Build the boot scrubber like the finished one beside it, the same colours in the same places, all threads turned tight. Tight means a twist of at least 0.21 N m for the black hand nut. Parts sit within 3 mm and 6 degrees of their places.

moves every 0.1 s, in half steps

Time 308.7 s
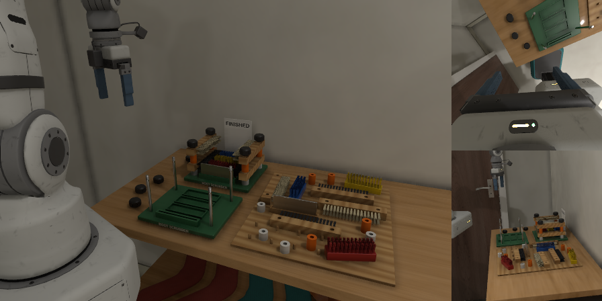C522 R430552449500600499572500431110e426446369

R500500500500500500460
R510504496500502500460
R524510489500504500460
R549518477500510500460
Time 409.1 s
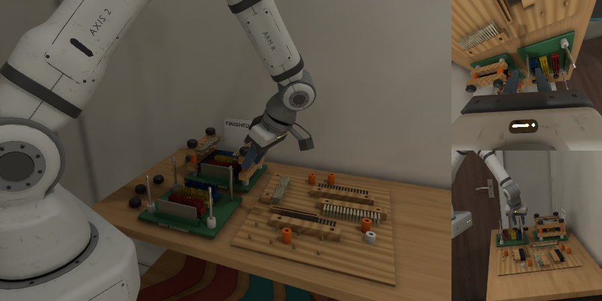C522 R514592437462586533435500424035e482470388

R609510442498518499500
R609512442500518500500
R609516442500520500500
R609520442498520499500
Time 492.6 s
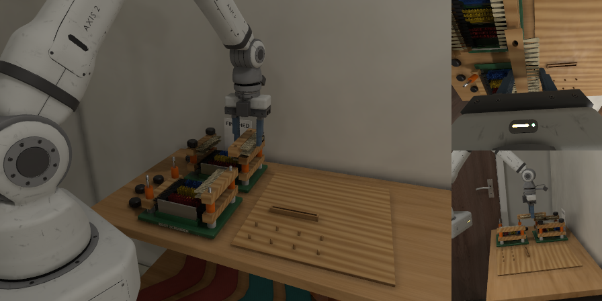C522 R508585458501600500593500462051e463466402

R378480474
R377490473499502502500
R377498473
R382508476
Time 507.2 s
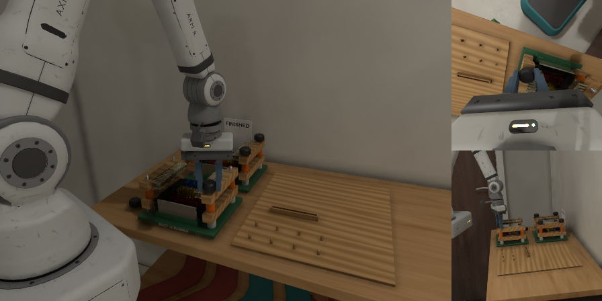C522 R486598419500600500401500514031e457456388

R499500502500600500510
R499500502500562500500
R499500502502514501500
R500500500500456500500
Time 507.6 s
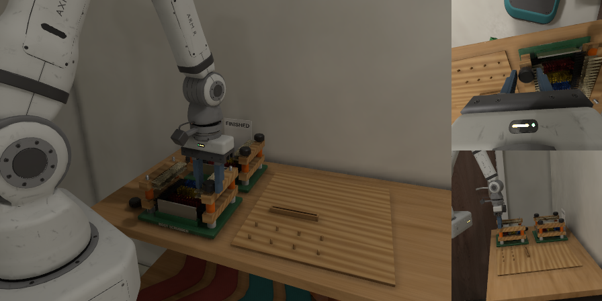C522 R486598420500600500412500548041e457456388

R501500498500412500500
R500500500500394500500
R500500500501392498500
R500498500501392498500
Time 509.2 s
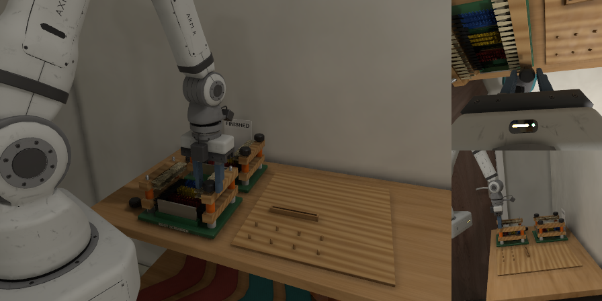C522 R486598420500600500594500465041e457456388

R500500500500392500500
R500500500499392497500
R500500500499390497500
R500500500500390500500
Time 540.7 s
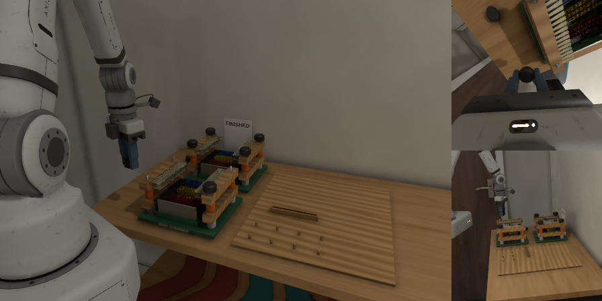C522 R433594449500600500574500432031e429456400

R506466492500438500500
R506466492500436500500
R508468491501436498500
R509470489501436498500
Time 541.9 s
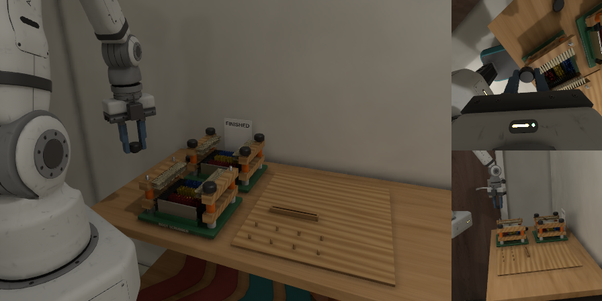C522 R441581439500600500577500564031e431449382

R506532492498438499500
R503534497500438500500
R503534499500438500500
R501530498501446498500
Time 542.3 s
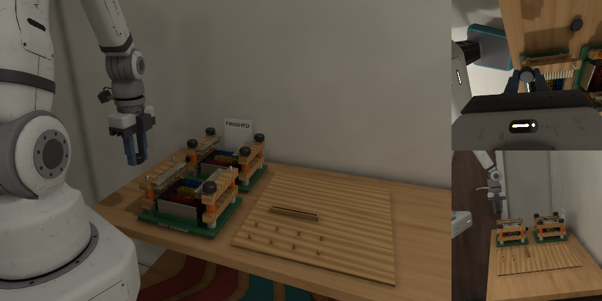C522 R442589438500600500539500592031e432452389

R501522498501456498500
R500512500500474500500
hold
hold
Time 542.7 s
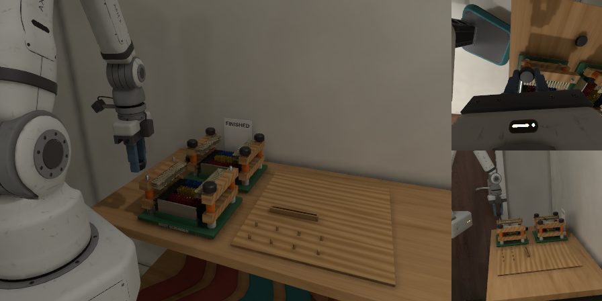C522 R442592438500600500519500598031e433453392

hold
R510502498
R520506493
R525506493
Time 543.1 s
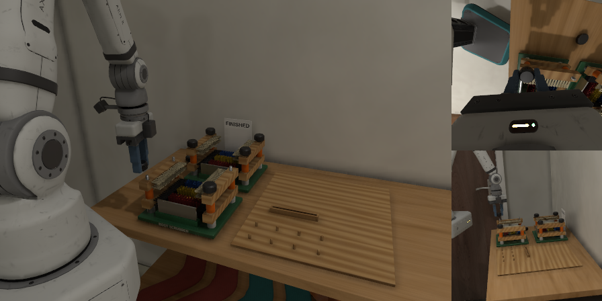C522 R444593438500600500519500598031e434453392

R524506495
R514508497
R502508501
R496508500
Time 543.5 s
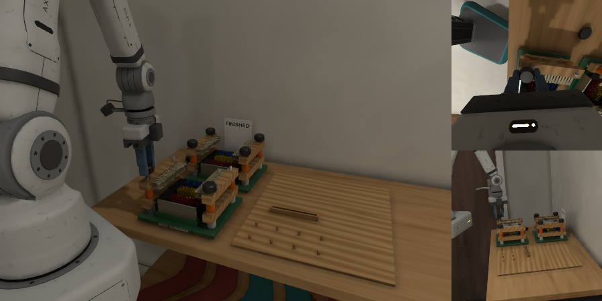C522 R447594437500600500519500598031e436454394

R496508500
R496508500
R497508503
R499510502
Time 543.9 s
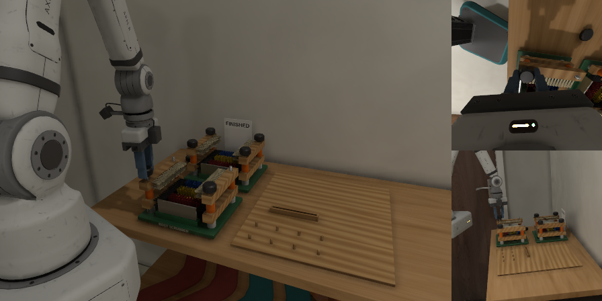C522 R446596437500600500519500598031e436455396

R500510500
R501506498
hold
hold
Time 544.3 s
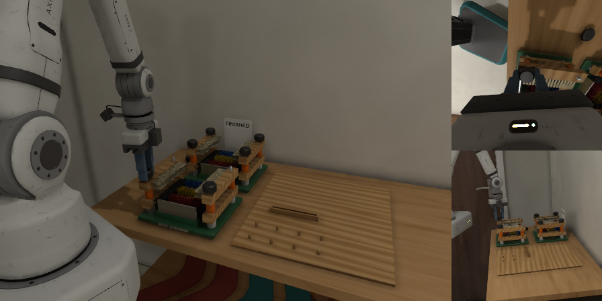C522 R446597437500600500519500598031e436455397

R500502500502546501500
R500502500502592501500
R500502500500608500500
R500502500500610500500
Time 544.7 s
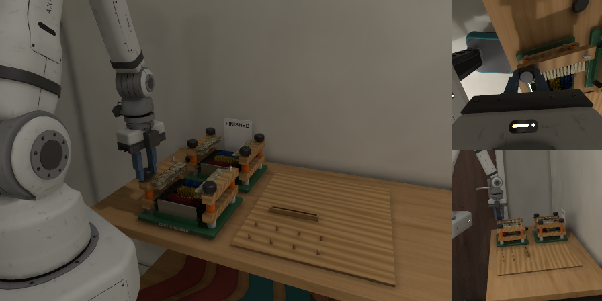C522 R446598437500600500566500575031e436455397

R500502500502612501500
R500502500502612501500
R501502498500612500500
R501502498500612500500
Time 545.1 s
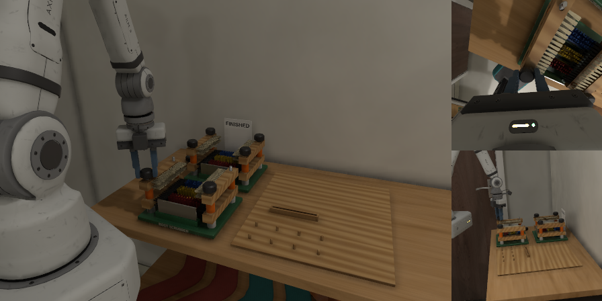C522 R446598437500600500600500502031e436455397

R500502500500610500500
R500502500500610500500
R500502500502612501500
R498502499502612501500
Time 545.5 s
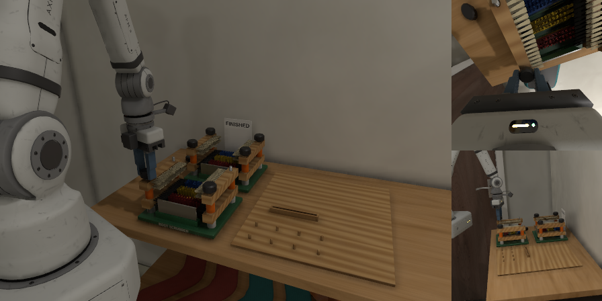C522 R446598437500600500569500428031e436455397

R498502499502610501500
R498500499501610503500
R498500499502612501500
R498500499502612501500
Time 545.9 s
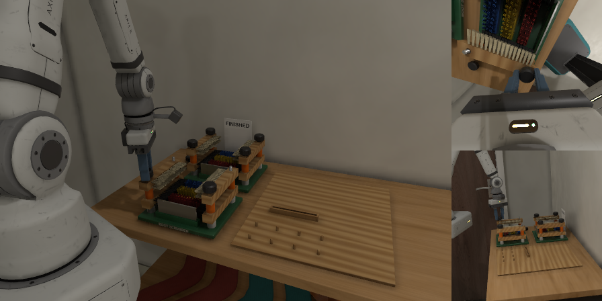C522 R446598437500600499504499400031e436455397

R500500500502610501500
R500500500502610501500
R500500500502610501500
R500500500502610501500
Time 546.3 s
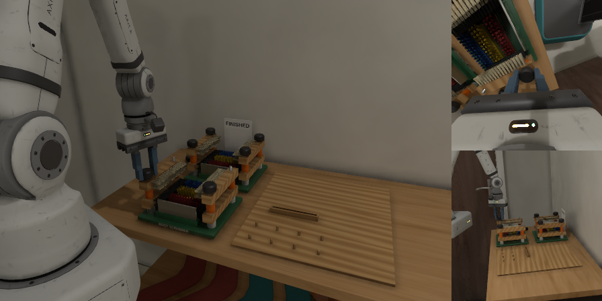C522 R446598437500600499422500437031e436455397

R500500500502610501500
R500500500502602501510
R500500500500562500509
R500500500500514500500
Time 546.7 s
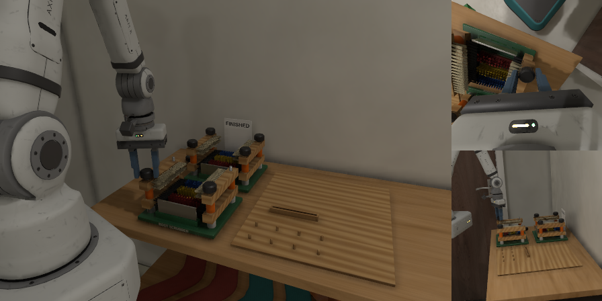C522 R446598437500600500400500500041e436455397

R499500502500458500500
R500500500501412498500
R500500500501394498500
R500500500500392500500
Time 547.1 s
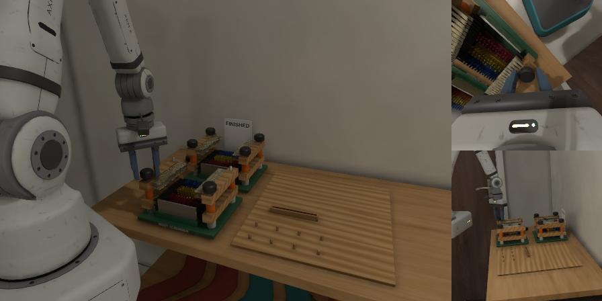C522 R446598437501600500413500450040e436455397

R500500500500390500500
R500500500500390500500
R498498499500392500500
R500498500500392500500
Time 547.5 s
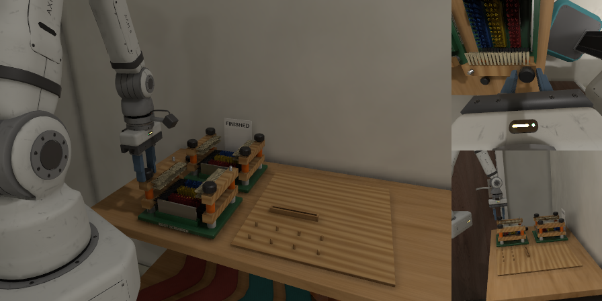C522 R446598437500600500477500403040e436455397

R500500500500390500500
R500500500498390499500
R500500500499392497500
R500500500501392498500
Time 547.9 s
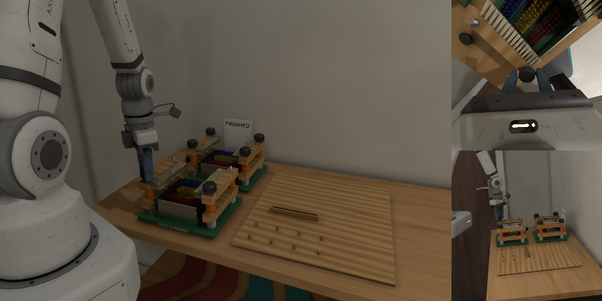C522 R446598437500600500556500417040e436455397

R500500500500390500500
R500500500500390500500
R500500500500392500500
R500500500500392500500
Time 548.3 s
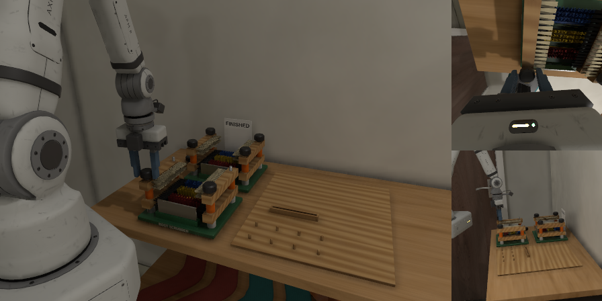C522 R446598437500600500599500484040e436455397

R500500500498392499500
R500500500499390497500
R500498500501390498500
R498498499500392500500
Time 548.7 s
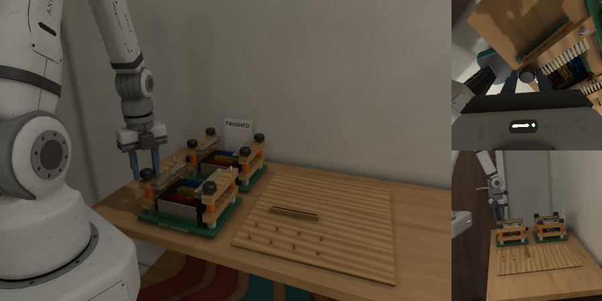C522 R446598437500600500579500562040e436455397

R500500500500392500500
R500500500500390500500
R500500500500390500500
R500500500501392498500
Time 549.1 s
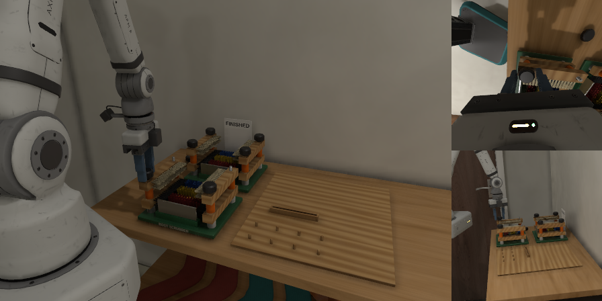C522 R446598437500600500509500600040e436455397

R500500500501392498500
R500500500500392500500
R501500498500392500500
R500500500500398500460
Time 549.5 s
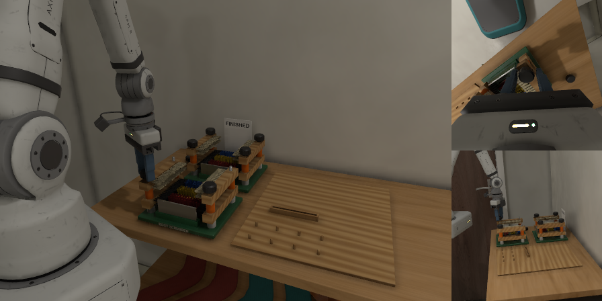C522 R446598437500600500442500581040e436455397

R498498499500434500500
R500498500500474500500
R500500500
hold
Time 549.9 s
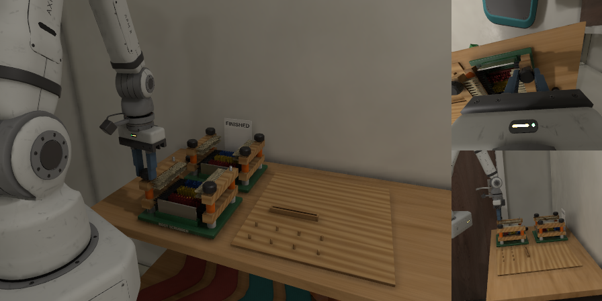C522 R446598437500600500414500552030e436455397

hold
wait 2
R499500502500548500500
R499500502500594500500
R499500502500610500500
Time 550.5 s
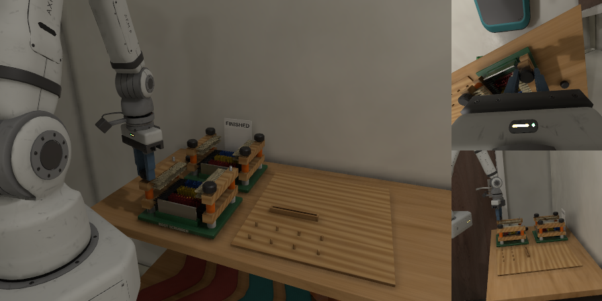C522 R446598437500600500429500570030e436455397

R499500502500610500500
R500500500500610500500
R500500500500610500500
R500500500500610500500
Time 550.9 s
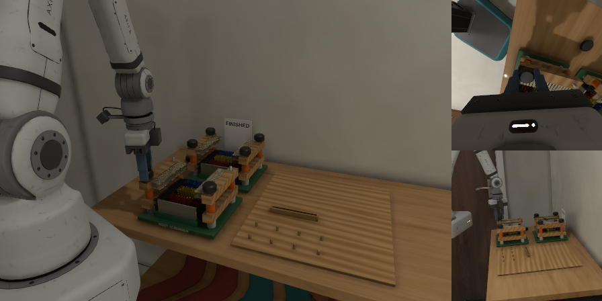C522 R446598437500600500514500599030e436455397

R500500500500610500500
R500500500502610501500
R501500498502610501500
R501500498500610500500
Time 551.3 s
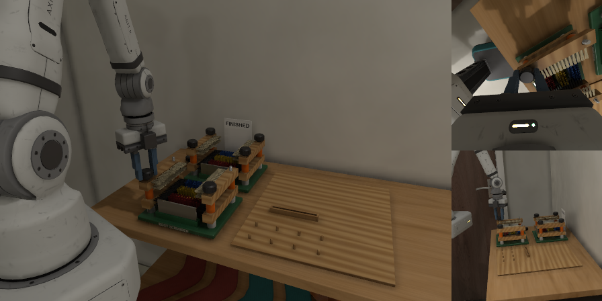C522 R446598437500600500576500565030e436455397

R499500497499610502500
R499500497501610503500
R499500497500610500500
R499500497499610502500
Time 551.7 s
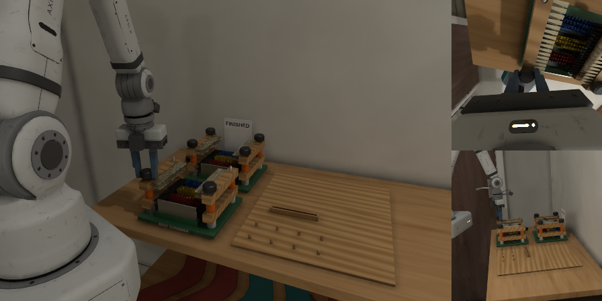C522 R446598438500600500599500489030e436455397

R497500497501610503500
R496500498501608503500
R496500498501608503500
R496500498501610503500
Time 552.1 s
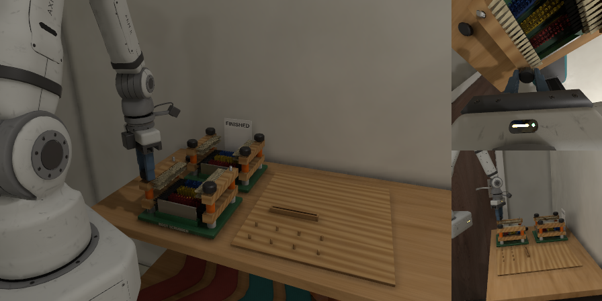C522 R447598437501600500551499414030e436456397

R496500498501610503500
R496500500502610501500
R496500500502610501500
R496500500502610501500
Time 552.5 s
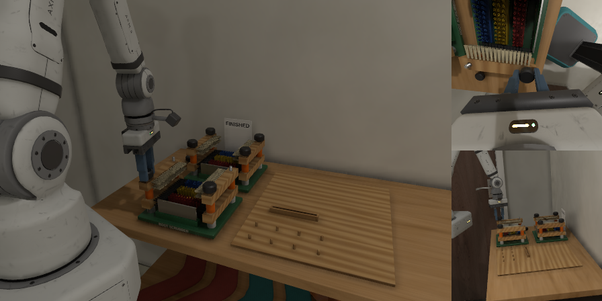C522 R447598437500600499471499404030e436456397

R496500500502610501500
R496500500502610501500
R497500503502610501500
R497500503502610501500
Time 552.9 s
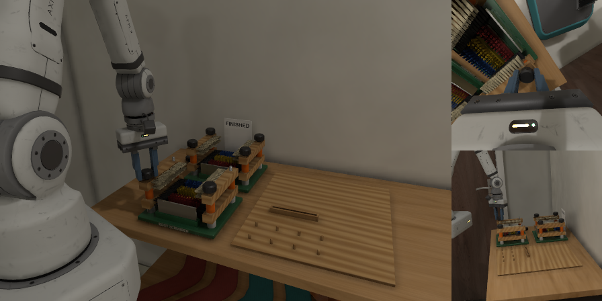C522 R446598437500600499415500447030e436456397

R497500503502602501510
R497500503502564501500
R498500504503514499500
R499500502503456499500
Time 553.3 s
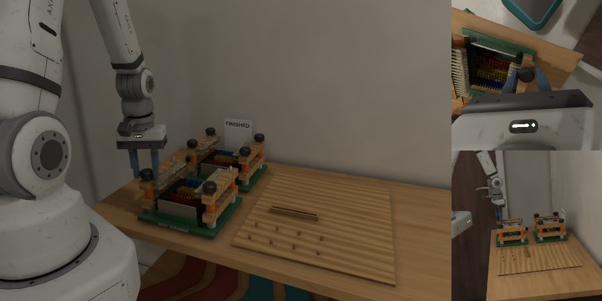C522 R446598437500600499400500503037e436456397

R500498500500412500500
R500498500500394500500
R500500500500392500500
R500500500500392500500
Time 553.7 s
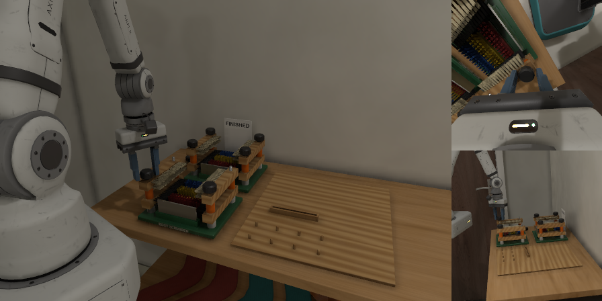C522 R446598437500600500424500435040e436455397

R500500500500390500500
R500500500500390500500
R500500500500392500500
R500500500500392500500
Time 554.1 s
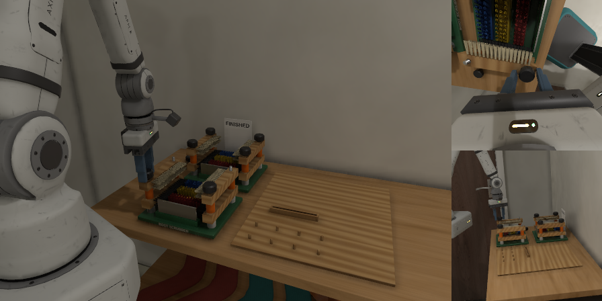C522 R446598437500600500486500401040e436456397

R500500500501390498500
R500500500501390498500
R501498498500392500500
R501498498498392499500
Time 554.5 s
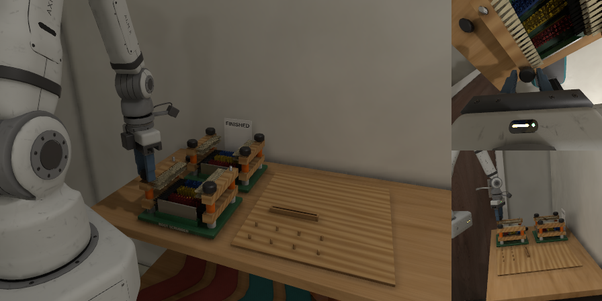C522 R446598437500600500563500422040e436455397

R500500500499392497500
R497500501500390500500
R500500500500390500500
R501500498500392500500
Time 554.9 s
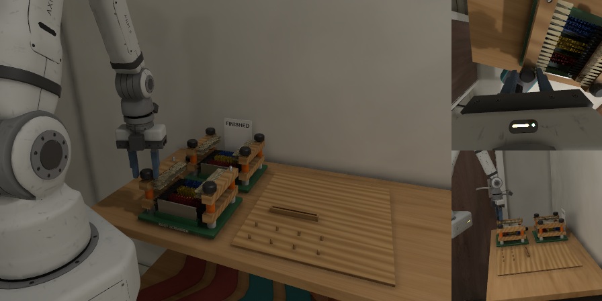C522 R446598437500600500600500493040e436455397

R500500500500392500500
R500500500501390498500
R500500500501390498500
R500500500500392500500
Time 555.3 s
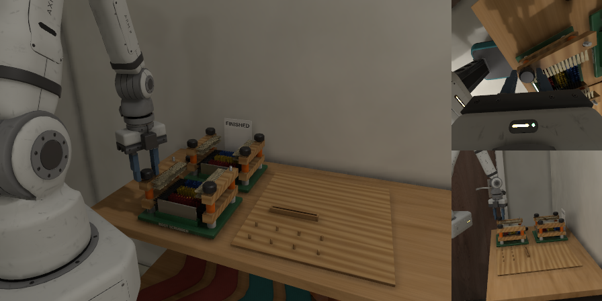C522 R446598437500600500573500568040e436455397

R500500500498392499500
R500500500501390498500
R500498500501390498500
R500498500500392500500
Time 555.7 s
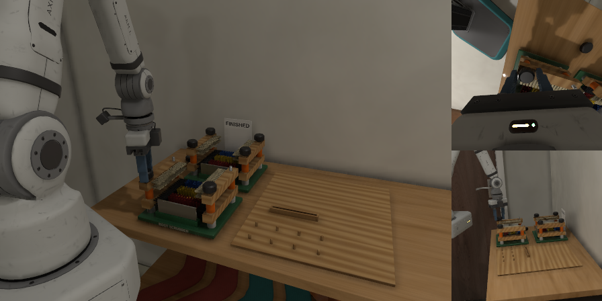C522 R446598437500600500500500600040e436455397

R500500500500392500500
R500500500500392500500
R500500500500398500460
R500500500500436500500
